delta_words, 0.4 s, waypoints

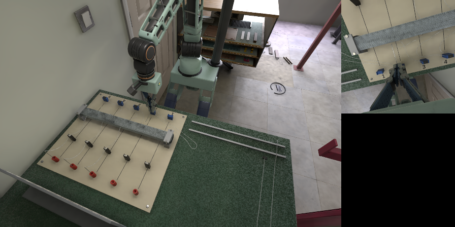R -97 566 486, 0 100 0, -94 0 33, 0. Base. Camera 644, -2 78 62, 100 2 0

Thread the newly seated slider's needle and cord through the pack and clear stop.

R left 10 down 18 away 2 cw 1 open 1 B500500500
